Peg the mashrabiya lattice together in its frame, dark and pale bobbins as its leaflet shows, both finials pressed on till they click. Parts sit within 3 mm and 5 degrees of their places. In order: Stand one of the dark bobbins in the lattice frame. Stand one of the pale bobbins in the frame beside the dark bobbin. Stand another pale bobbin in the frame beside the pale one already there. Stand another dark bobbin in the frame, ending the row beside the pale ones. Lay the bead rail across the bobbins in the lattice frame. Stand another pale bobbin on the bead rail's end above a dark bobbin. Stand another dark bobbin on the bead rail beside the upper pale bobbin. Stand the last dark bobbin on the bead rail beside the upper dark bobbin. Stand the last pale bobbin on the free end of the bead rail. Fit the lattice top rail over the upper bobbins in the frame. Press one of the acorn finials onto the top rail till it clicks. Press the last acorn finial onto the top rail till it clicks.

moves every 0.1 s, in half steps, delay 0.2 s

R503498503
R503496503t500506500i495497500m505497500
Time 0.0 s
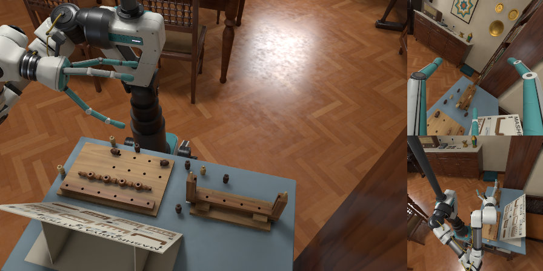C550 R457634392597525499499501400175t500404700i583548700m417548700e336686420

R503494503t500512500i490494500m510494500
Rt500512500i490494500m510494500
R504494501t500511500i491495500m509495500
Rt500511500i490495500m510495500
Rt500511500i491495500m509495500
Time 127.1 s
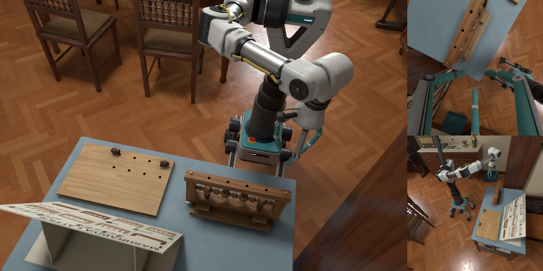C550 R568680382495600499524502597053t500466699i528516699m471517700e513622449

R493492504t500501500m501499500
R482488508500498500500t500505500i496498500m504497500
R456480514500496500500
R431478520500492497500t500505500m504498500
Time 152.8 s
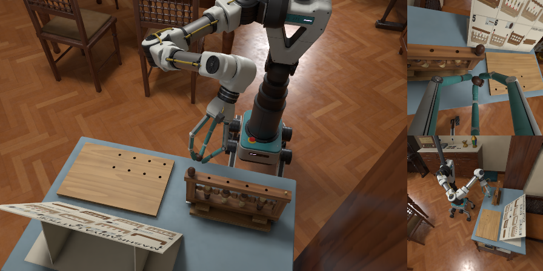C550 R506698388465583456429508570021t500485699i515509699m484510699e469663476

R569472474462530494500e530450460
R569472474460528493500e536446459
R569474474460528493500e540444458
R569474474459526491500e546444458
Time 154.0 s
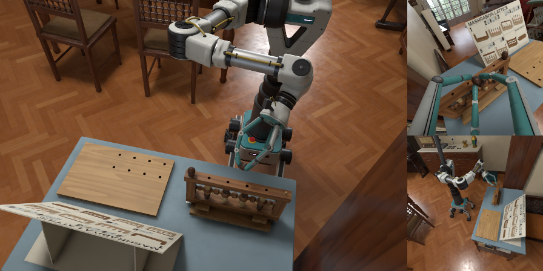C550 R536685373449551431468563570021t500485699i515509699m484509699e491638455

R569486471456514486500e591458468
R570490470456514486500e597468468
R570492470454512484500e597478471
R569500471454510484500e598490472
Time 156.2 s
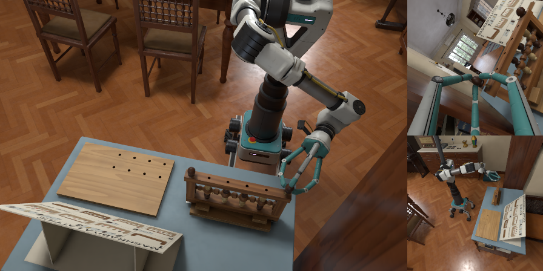C550 R566687359441510420499599512021t500485699i515509699m484510699e538628442

R499514504499500501500e520500500
R500512503e521496501
R503512503e521496501
R501508501e516496501
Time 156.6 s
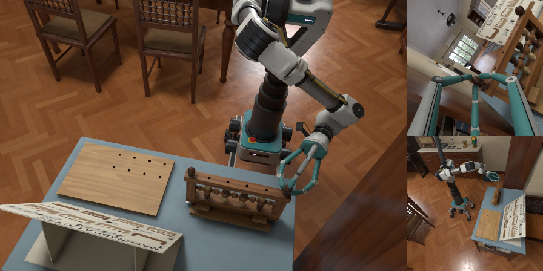C550 R565688359441509419499599512021t500485699i515509699m484510699e541627442

R501506501e508500500
Re506500500
hold
hold
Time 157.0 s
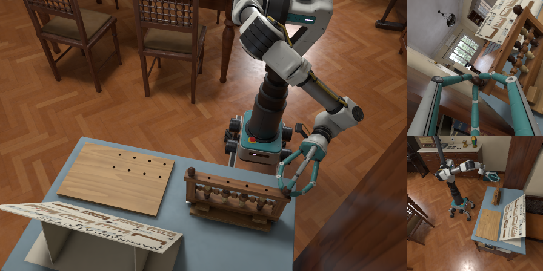C550 R565690359441508419498599511021t500485699i515509699m484510699e544626442

hold
R503502503t500507498i485494495m516495495
R503508503t500515495i476490491m524490491
R503516503t500518493i472487488m528488488
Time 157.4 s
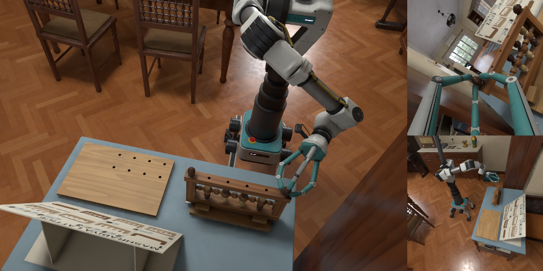C550 R565691359441508419498599512021t500485699i515509699m484510699e545625442

R501520501m528487488
R501522501500500500500t500520492i469487486m531486487
Rt500525490i466487484m534487485
R503508503t500529488i463487482m537486483
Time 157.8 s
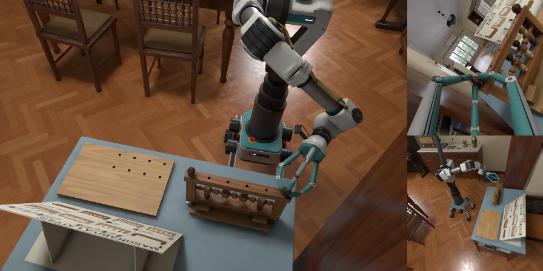C550 R565692359441508419498599511019t500485699i514506698m485508698e545627442

R503496503
R503490503
R503486503
R503486503
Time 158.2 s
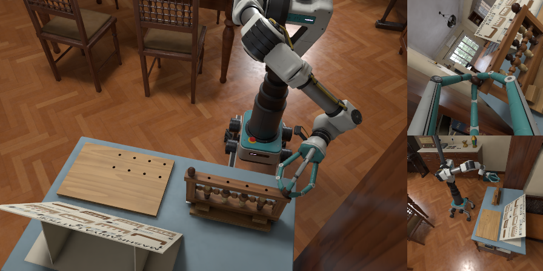C550 R565692359441507419498599510018t500485699i514505698m485506698e545627442

Rt500525490i463485481m538485482
Rt500523491i462482481
Rt500522491m539485481
hold
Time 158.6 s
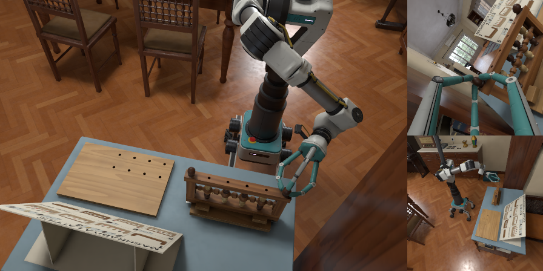C550 R565691359441509420499599512016t500489697i513509698m485507698e544626442

Ri463481481m540486481
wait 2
R504496504t500510496i480490492m521493492
R506496506t500499500i499500500m500499500
Ri501500500m499500500
R504496504t500498500i501500500m499500500
R504496504t500498500i501500500m499501500
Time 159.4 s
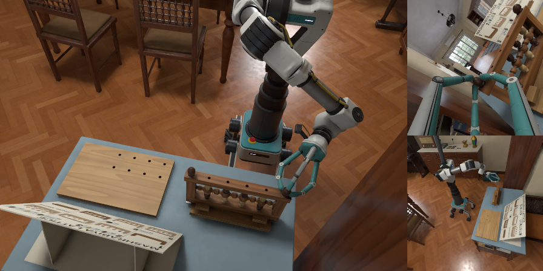C550 R565691359441508420499599511018t500490697i514511699m484509699e544625442

Rt500497500i501501500m499501500
R506496508t500492501i504502500m496503500
R510494512t500491502i504501500
R518488522503500497500m498502500
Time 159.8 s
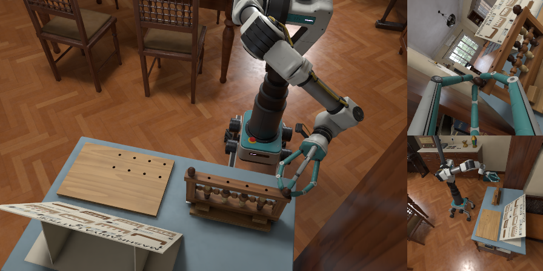C550 R565690359441508419498599511023t500487697i517511699m482509699e545625442

R522482529507500496500t500494501i502500500m499502500
R522468532514500491500t500491500i507503500m494504500
R519454526519500485500t500486500i511506500m489506500e479446519
R512440517528502479500t500484500i514508500m486508500e468428528
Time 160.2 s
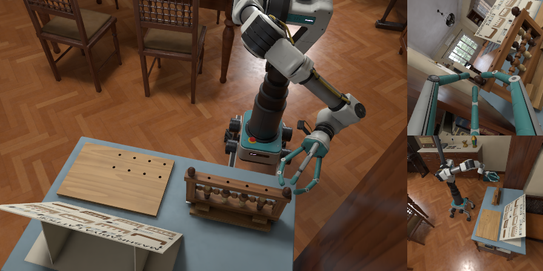C550 R567689362441510420500599513035t500477699i521513699m479512699e545624443

R506430506533500477500t500485500i514508500m486508500e453426532
R503428500535500475500t500490500i509505500e443438531
R500434497532500475500
R501446499525500480500m499501500
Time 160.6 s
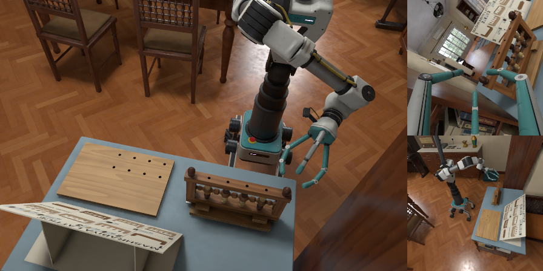C550 R569682365443526422509596526070t500458699i535521699m464520699e540614447

R503462500518498487500
R504476501
hold
hold
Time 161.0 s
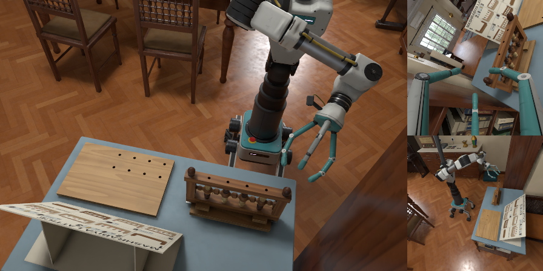C550 R569674365447545428520589541079t500454699i540523699m460523699e532607450

hold
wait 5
R500500503
hold
hold
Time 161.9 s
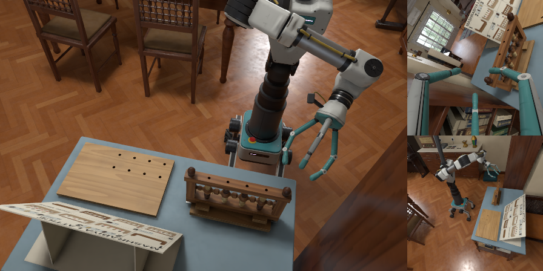C550 R570673365448547428521588542079t500454699i540523699m460523699e531607451

hold
hold
hold
hold
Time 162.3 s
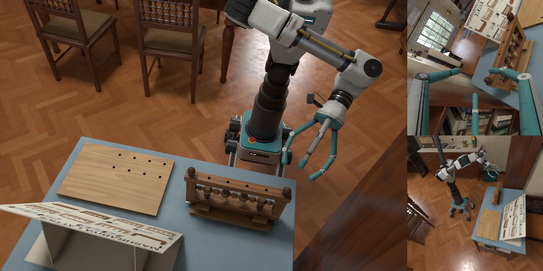C550 R569674365448547428521588542079t500454699i540523699m460523699e531607451

hold
hold
hold
hold
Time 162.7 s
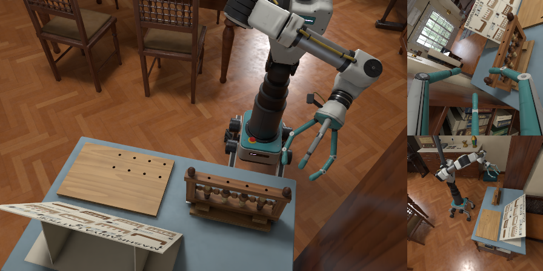C550 R569674365448547428521588542079t500454699i540523699m460523699e531607451

done
